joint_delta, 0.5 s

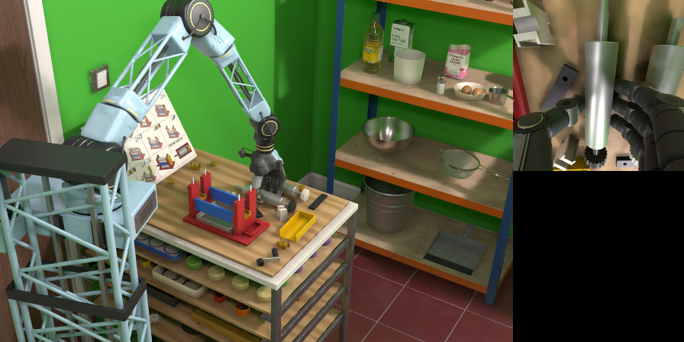R joints 15 53 -16 103 31 27 -34, 645 -304 44, 2 -1 -100, 95 -32 2, 34, tips 0 -29 176, 30 28 178, 0 28 178, -30 28 178. Torso joints 684. Base. Camera -1330 -820 1347, 83 23 -51, 27 -96 0

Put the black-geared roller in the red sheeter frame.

R463432453523487552513485t500521493i500488497m500488497r500489497 B500500500
